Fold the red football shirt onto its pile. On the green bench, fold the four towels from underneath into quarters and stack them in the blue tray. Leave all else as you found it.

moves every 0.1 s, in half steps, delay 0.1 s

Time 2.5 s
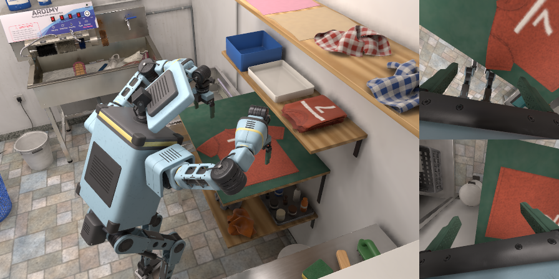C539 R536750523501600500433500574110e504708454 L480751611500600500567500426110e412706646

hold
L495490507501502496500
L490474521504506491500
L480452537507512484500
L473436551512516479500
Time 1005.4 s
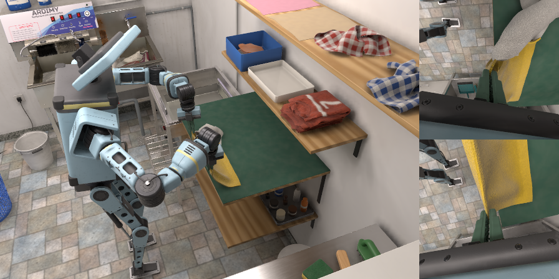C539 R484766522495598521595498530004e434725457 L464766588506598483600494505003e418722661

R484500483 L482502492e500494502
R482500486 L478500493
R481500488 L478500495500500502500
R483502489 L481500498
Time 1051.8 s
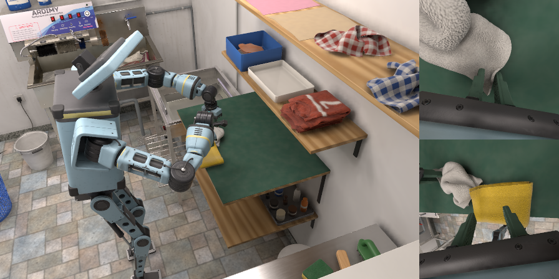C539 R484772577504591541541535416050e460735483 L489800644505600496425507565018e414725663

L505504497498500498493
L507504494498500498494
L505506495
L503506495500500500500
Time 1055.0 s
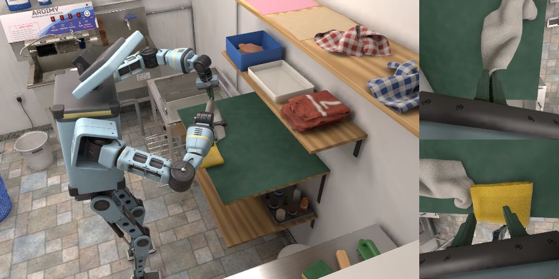C539 R485772577504591540541535416050e460735483 L490753645517598505402517506003e410701673

L500500500
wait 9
L499494494500498500500
L495488487
L493480479500496500500
L490474474500494500500
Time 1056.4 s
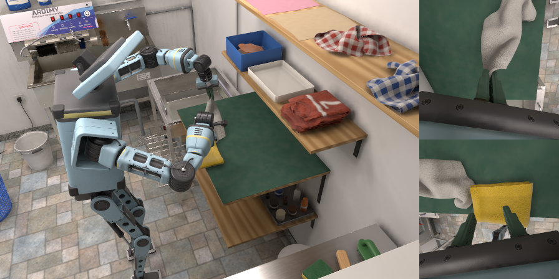C539 R485772577504591540541535416050e460735483 L489752644517598505402516505003e410700672

L490472472
L490474472498496500500
L489474470498494500500
L490472472500494500500
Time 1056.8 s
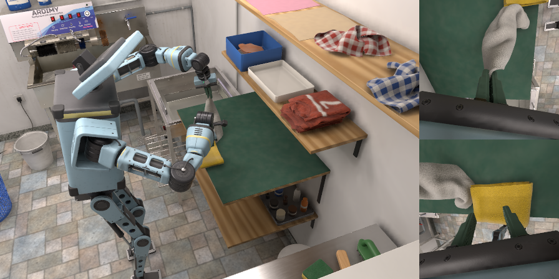C539 R485772577504591541541535416050e460735483 L487746638517598505401517502003e410697671

L491472471500496500500
L491474469498496500500
L491476469498494500500e502480489
L493478469498494498500
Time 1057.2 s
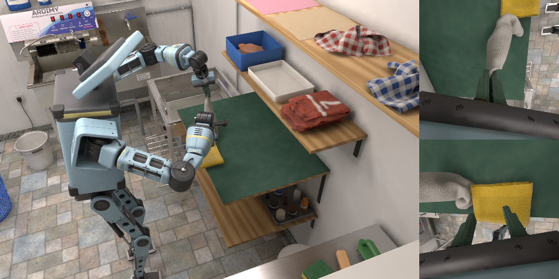C539 R485772577504591540541535416050e460735483 L485740631516599505401517499003e411694669

L494478466495496497500
L496482464493496497500
L496480464495496497500
L498480462495496497500
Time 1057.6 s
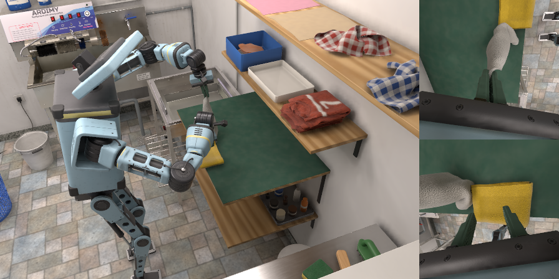C539 R485772577504591540541535416050e460735483 L484736624518598502402518495003e412691667

L498480462493496495500
L498482462493496495500
L496482462495496495500
L496482464495496497500
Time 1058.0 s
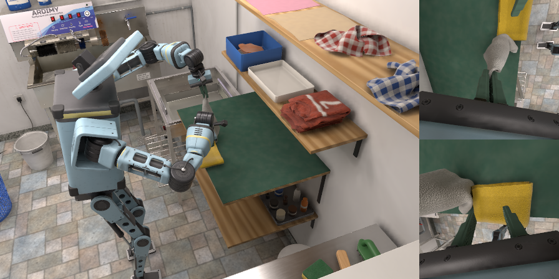C539 R485772577504591540541535416050e460735483 L483731616521598499402520491003e413690665

L498486472495498497500
L500490480496498499500
L500494490
L499498496
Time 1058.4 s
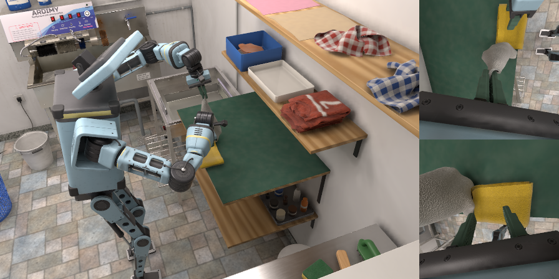C539 R485772577504591540541535416050e460735483 L483728609523597496403522489003e414689662

hold
hold
hold
hold
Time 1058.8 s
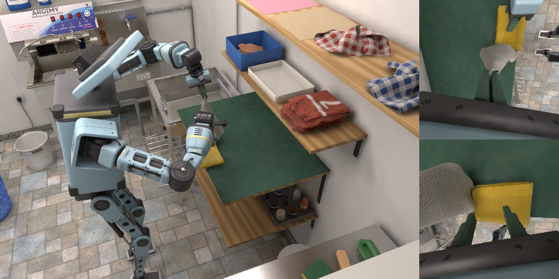C539 R485772577504591540541535416050e460735483 L482728609522597496403522489003e414689662

hold
hold
hold
hold
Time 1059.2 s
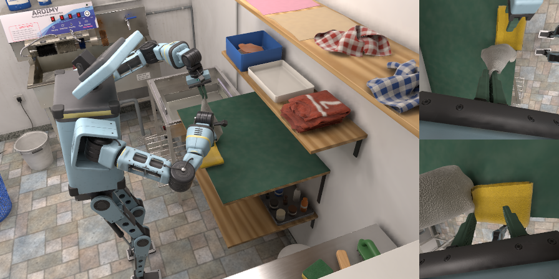C539 R485772577504591540541535416050e460735483 L482728609522597496403522489003e414689662

hold
hold
hold
hold
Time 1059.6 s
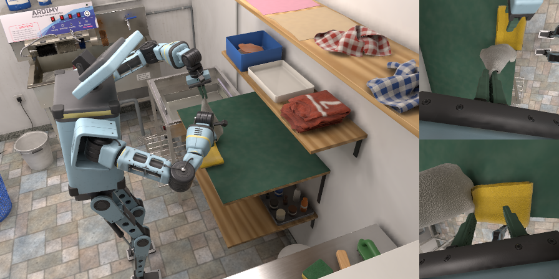C539 R485772577504591540541535416050e460735483 L482728609522597496403522489003e414689662

hold
hold
hold
hold
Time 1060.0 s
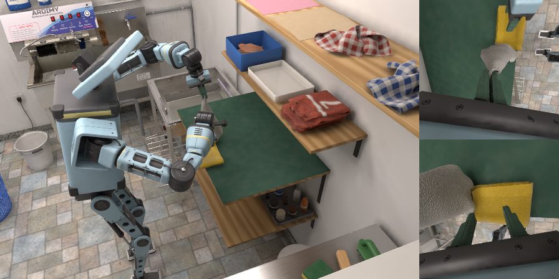C539 R485772577504591540541535416050e460735483 L482728609522597496403522489003e414689662

hold
hold
hold
L500498500498492498500
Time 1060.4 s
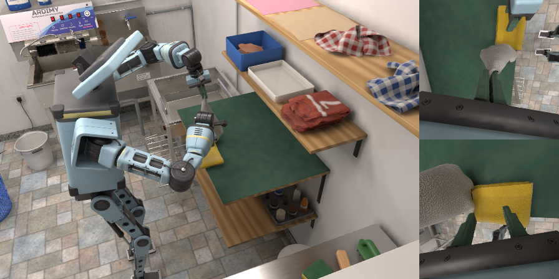C539 R485772577504591540541535416050e460735483 L482728609522597496403522489003e414689662

L500494500496486499500e498490498
L500490500496478501500
L500488500494472501500
L500492500492468502500
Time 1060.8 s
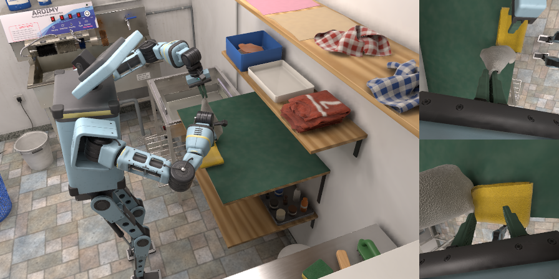C539 R485771577504591541541535416050e459735483 L482727609523597496405522479003e414687662

L500488502492468502500
L500488502494470501500
L500490500494470501500
L502494500492468500500
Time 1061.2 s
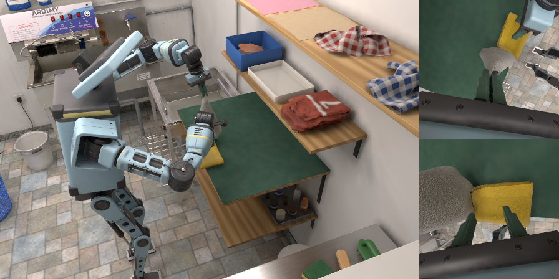C539 R485772577504591540541535416050e459735483 L482725609523597496412519457003e414686662

L502496500492468500500
L500498500492470502500
L500498500492470502500e498492500
L500498502492470502500
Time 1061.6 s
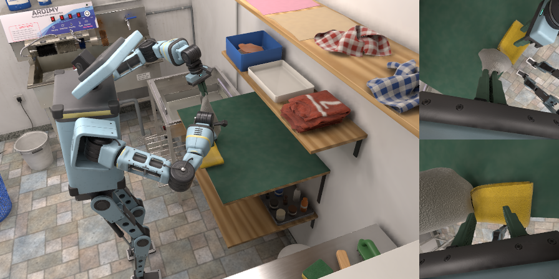C539 R485772577504591540541535416050e459735483 L483724609523597496424515437003e414686661

L500498502492470502500
L500498502492468502500
L500500502494468501500
L502500500494470501500
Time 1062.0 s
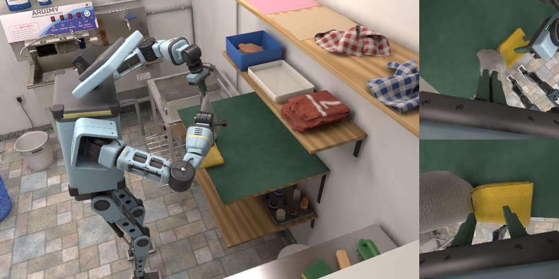C539 R485772577504591541541535416050e460735483 L483723609523597496441510420003e414685661

L502500500492470502500
L500500502492468502500
L500500502492468500500
L500498502492470500500e498492500
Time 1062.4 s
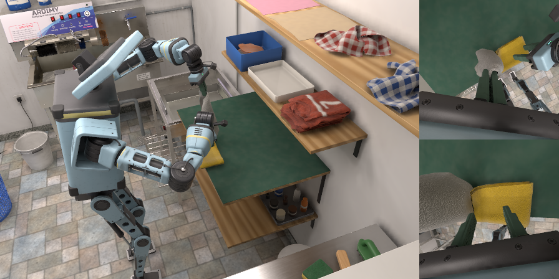C539 R485772577504591540541535416050e460735483 L483723609522597496460505408003e414685661

L500498502492470502500
L502498500494470501500
L502502500494470501500
L500500502492468502500
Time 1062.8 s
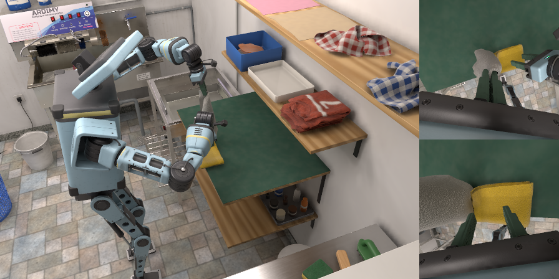C539 R485772577504591540541535416050e459735483 L483723610523597496482500402003e413684661

L500500502492468502500
L500500502492470502500
L500500500494470501500
L500498500494476501500
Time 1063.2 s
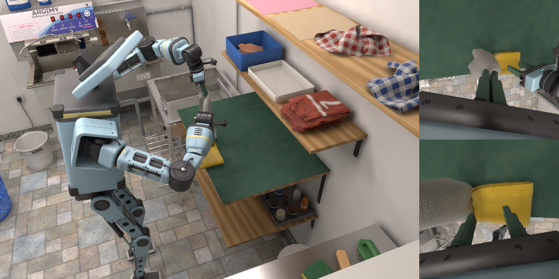C539 R485772577504591540541535416050e460735483 L483723610523597496505495400003e414684661

L500498500496482499500
hold
hold
hold
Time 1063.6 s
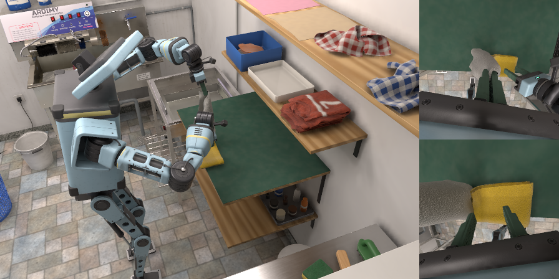C539 R485772577504591540541535416050e460735483 L483723610523597496519492402003e413684661

hold
hold
hold
hold
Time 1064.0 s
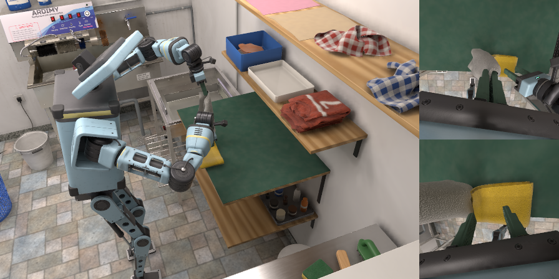C539 R485772577504591540541535416050e460735483 L483723610523597496518492402003e413684661

hold
hold
hold
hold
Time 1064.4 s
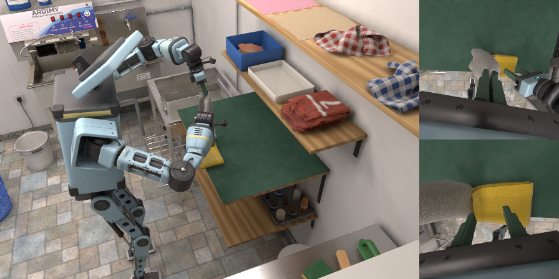C539 R485772577504591540541535416050e460735483 L483723610523597496518492402003e413684661

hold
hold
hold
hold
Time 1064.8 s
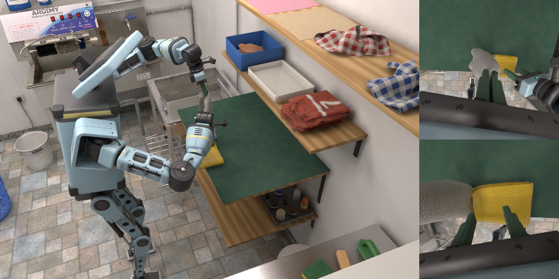C539 R485772577504591540541535416050e460735483 L483723610523597496518492402003e413684661

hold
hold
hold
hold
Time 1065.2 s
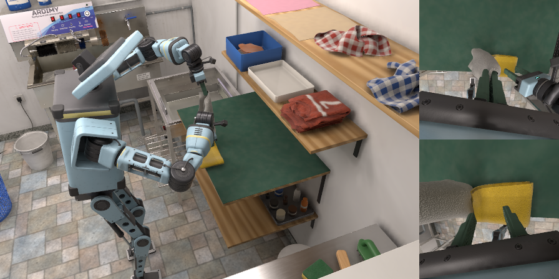C539 R485772577504591540541535416050e460735483 L483723610523597496518492402003e413684661

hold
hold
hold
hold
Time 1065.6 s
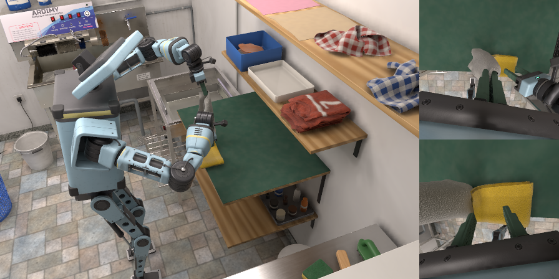C539 R485772577504591540541535416050e460735483 L483723610523597496518492402003e413684661

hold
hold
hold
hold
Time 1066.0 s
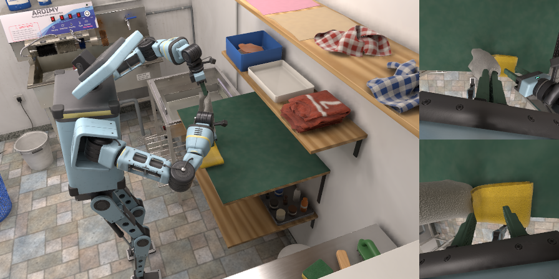C539 R485772577504591540541535416050e460735483 L483723610523597496518492402003e413684661

R488498501501498494500
R475496499501496487496
R461494499500492484500 L500500500
R453492500501490479497
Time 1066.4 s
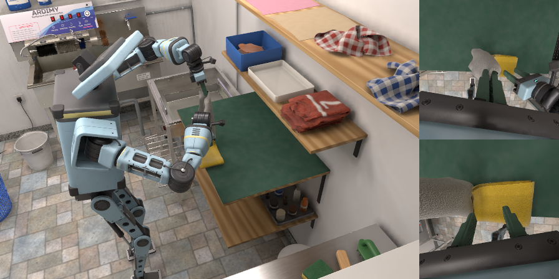C539 R482771577508591541544534417046e459735481 L484723610523597496518492402003e413684661

R450492505501490475500
R453494511501492475497
R460500521502494473500
R468504530504496470500
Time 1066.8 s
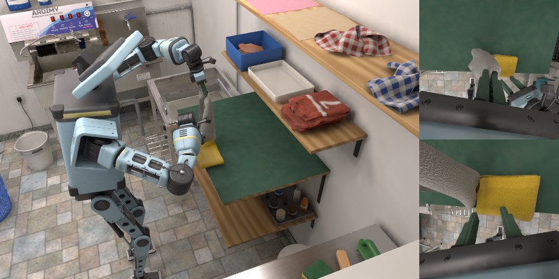C539 R472770578521588542555525420040e458736480 L484723610523597496518492402003e413684661

R474508539506498470500
R480510546507500468495
R482512549507500468500
R483512551507500468500
